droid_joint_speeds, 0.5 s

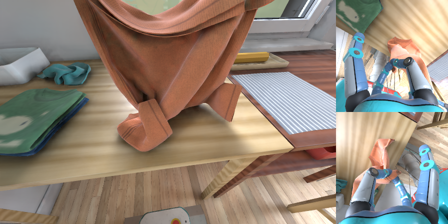R joints 91 55 -60 126 107 -97 -65, 332 -149 281, 0 0 -100, -92 39 0, 1, tips 0 -9 121, 75 0 122, 0 5 119, -75 0 122. L joints 103 44 -73 103 -72 92 70, 407 84 297, -1 0 -100, 98 -20 -1, 0, tips 0 4 120, 76 0 122, 0 -5 118, -78 0 121. Torso joints 399. Base. Head -8 45. Camera 158 -11 253, 70 -10 -71, -14 -99 0

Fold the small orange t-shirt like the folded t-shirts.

[0.12, 0.10, 0.10, -0.10, 0.20, -0.11, -0.36, 1.00, 0.000, 0.000, 0.000, 0.000, 0.000, 0.000, 0.000, 0.000, 0.000, 0.000, 0.000, 0.000, 0.15, 0.02, 0.10, 0.05, 0.18, 0.10, 0.15, 1.00, 0.000, 0.000, 0.000, 0.000, 0.000, 0.000, 0.000, 0.000, 0.000, 0.000, 0.000, 0.000, -0.001, 0.000, 0.000, 0.000, 0.00, 0.00]
